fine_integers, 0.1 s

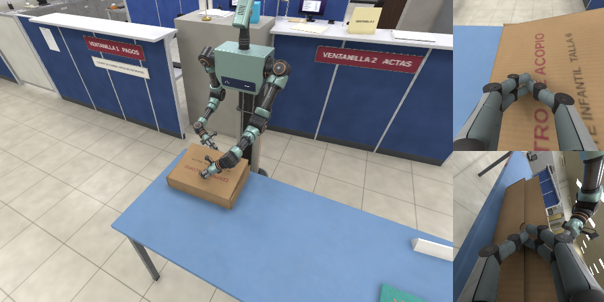R 369 -38 100, 47 86 -21, 39 2 92, 0, tips 0 -9 144, 12 4 146, -12 -2 144. L 589 -1 121, 9 -71 -70, -100 -5 -8, 0, tips 0 4 145, 12 -5 146, -12 -6 145. Base. Camera 1334 559 1122, -65 -35 -67, -46 89 -2
36878,-3752,9987,9675,21632,19012,0,0,-852,14432,1151,365,14590,-1152,-157,14405,58908,-127,12061,17947,-17703,8295,0,0,413,14467,1152,-487,14596,-1152,-645,14532,0,0,0

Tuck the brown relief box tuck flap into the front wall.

37343,-3675,10240,9660,21622,19045,30,0,-679,14356,1151,351,14520,-1152,498,14644,58435,-37,10808,18009,-17614,7984,0,0,294,14424,1152,-352,14531,-1151,-357,14542,26,1,0
